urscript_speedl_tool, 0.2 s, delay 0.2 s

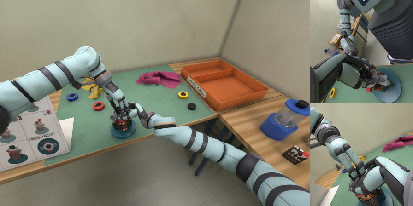R -131 392 359, -97 26 1, 1 0 100, 27, tips 12 11 104, 13 66 106, 5 37 61. L -136 375 359, 1 100 0, -89 1 46, 25, tips 13 -20 105, 20 -57 105, 5 -57 105. Base. Camera 508, 1 69 73, 100 -2 0

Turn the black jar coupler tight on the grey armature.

speedl(in_tool([0.000, 0.000, 0.000, 0.00, 0.00, 0.00]), a=5) # right
rq_move(176) # right
set_thumb([0.000, 0.000, 0.000]) # right
set_index([0.000, 0.000, 0.000]) # right
set_middle([0.000, 0.000, 0.000]) # right
speedl(in_tool([0.000, 0.000, 0.000, 0.00, 0.00, 0.00]), a=5) # left
rq_move(141) # left
set_thumb([0.000, 0.021, 0.000]) # left
set_index([0.000, -0.024, 0.000]) # left
set_middle([0.000, -0.024, 0.000]) # left
set_base([0.000, 0.000, 0.00])
